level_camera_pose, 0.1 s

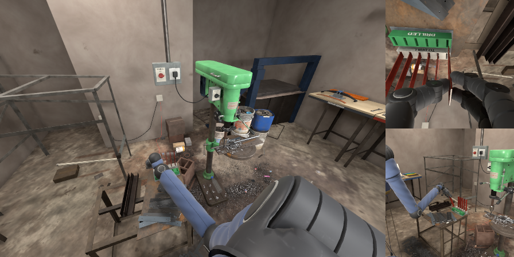R -300 835 805, -26 78 57, -93 -5 -35, 0, tips 0 -9 175, 15 9 177, -15 9 178. Base. Head -45 32. Camera 1084, 0 53 85, 100 0 0
R425709451474578557407495465000t500500500i500500500m500500500 B500500500 E500500

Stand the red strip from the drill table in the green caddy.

R425710452474577558407494465000t500526485i500479490m500477487 E501500
